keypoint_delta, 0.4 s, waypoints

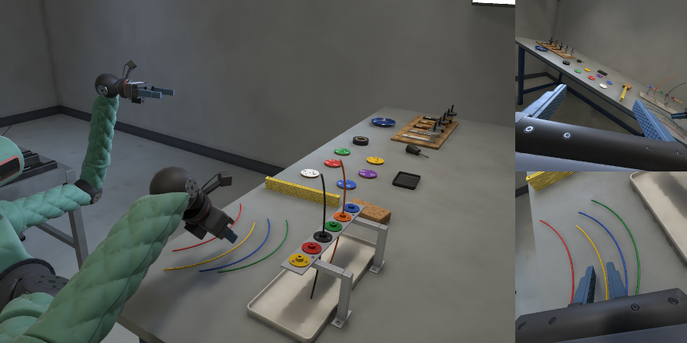R -56 507 785, 44 76 47, 72 0 -69, 20. L -314 342 1408, 98 7 -18, -16 -15 -97, 110. Camera 1408, 1 41 91, 100 -2 0

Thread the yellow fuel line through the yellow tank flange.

R498537502502500498502500497 L500500500500500500500500500
